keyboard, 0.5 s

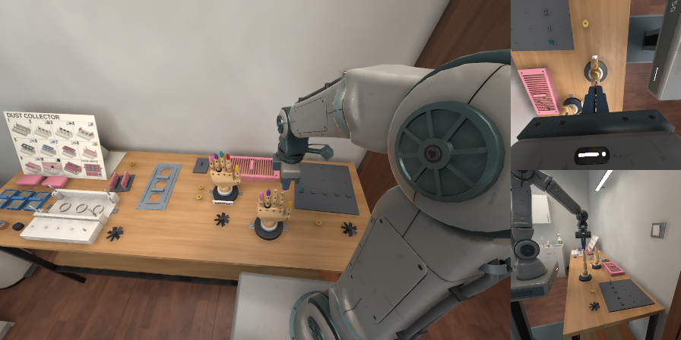R 91 497 382, 0 100 0, -6 0 -100, 2. Base. Camera 785, 0 75 66, 100 0 0

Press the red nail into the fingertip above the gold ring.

> a4 f4 s2 x2
